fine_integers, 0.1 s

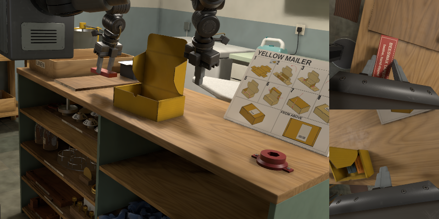R 542 -251 174, 22 25 -94, 18 -96 -21, 0. L 471 269 107, -4 25 -97, 99 14 0, 44. Base. Camera -338 -1216 454, 59 76 -29, 80 -59 8
54175,-25052,17367,-28741,-2219,-3535,0,47051,26942,10737,-19236,-22177,-2513,4406,0,0,0

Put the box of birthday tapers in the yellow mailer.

54102,-25201,17324,-28730,-2214,-3545,0,44180,22259,12122,-19083,-22237,-2484,4172,1,0,-1
